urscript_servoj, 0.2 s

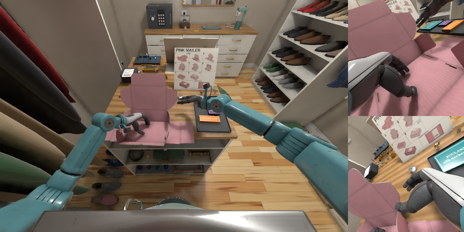R joints 56 30 -65 79 66 -27 96, 607 -39 110, 10 96 -27, 84 -23 -49, 48, tips 15 15 124, 21 78 125, 4 78 126. L joints 19 25 -18 101 45 -63 9, 489 158 20, -5 -37 -93, -95 29 -7, 45, tips 15 -17 124, 21 -77 126, 4 -77 125. Torso joints 361. Base. Head 0 50. Camera 126 -1 553, 64 0 -76, 0 -100 0
servoj([0.9783, 0.5305, -1.1413, 1.3747, 1.1439, -0.4761, 1.6720]) # right
rq_move(127) # right
set_thumb([0.015, 0.015, 0.124]) # right
set_index([0.021, 0.078, 0.125]) # right
set_middle([0.004, 0.078, 0.126]) # right
servoj([0.3258, 0.4429, -0.3089, 1.7628, 0.7856, -1.0917, 0.1617]) # left
rq_move(134) # left
set_thumb([0.015, -0.017, 0.124]) # left
set_index([0.021, -0.077, 0.126]) # left
set_middle([0.004, -0.077, 0.125]) # left
set_torso([0.361])
set_base([0.000, 0.000, 0.0000])
set_head([-0.0009, 0.8721])

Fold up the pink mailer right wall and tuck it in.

servoj([0.9895, 0.5837, -1.2092, 1.4436, 1.0920, -0.4374, 1.7730]) # right
rq_move(94) # right
set_thumb([0.015, 0.006, 0.124]) # right
set_index([0.021, 0.086, 0.125]) # right
set_middle([0.004, 0.086, 0.126]) # right
servoj([0.3174, 0.4401, -0.3124, 1.7433, 0.7862, -1.0710, 0.1416]) # left
rq_move(138) # left
set_thumb([0.008, -0.019, 0.124]) # left
set_middle([0.004, -0.080, 0.126]) # left
set_head([-0.0025, 0.8715])
